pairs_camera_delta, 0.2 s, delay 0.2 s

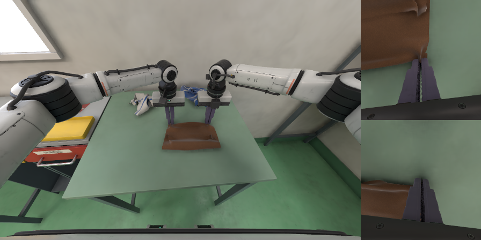R 138 3 607, 0 67 75, 100 -1 1, 3. L -48 6 604, 0 66 75, -100 2 -2, 4. Base. Head 0 48. Camera 1318, 0 -67 -74

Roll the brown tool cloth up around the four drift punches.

R: position x=+0 y=+1 z=+1 rotation rx=-0.1 ry=+0.0 rz=+0.0 grip=-3 | L: position x=+0 y=+1 z=+1 rotation rx=-0.1 ry=+0.1 rz=+0.0 grip=-4 | base forward=+0 left=+0 turn_left=+0.0
